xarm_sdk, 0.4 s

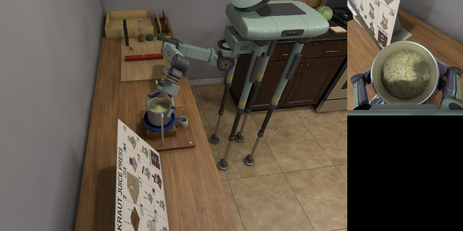R 694 425 147, 49 51 -70, 71 -70 0, 109. Base. Camera 743 1206 907, -11 -69 -71, -99 15 1
arm.set_servo_cartesian([694.3, 425.0, 147.1, -179.8, -45.2, 45.5])
arm.set_gripper_position(771)
base.move(0.0, 0.0, 0.0)

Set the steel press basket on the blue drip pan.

arm.set_servo_cartesian([693.2, 423.9, 131.4, -179.8, -45.1, 45.5])
arm.set_gripper_position(637)
